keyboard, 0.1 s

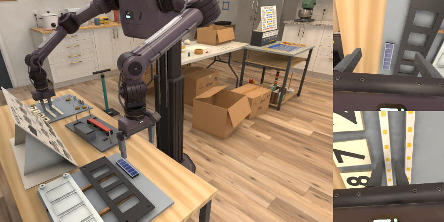R -707 586 1192, 0 100 0, 71 0 71, 24. L -103 462 637, 0 100 0, -71 0 -71, 110. Base. Camera 618, -1 46 89, 100 1 0

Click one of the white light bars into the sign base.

R> f1 s1
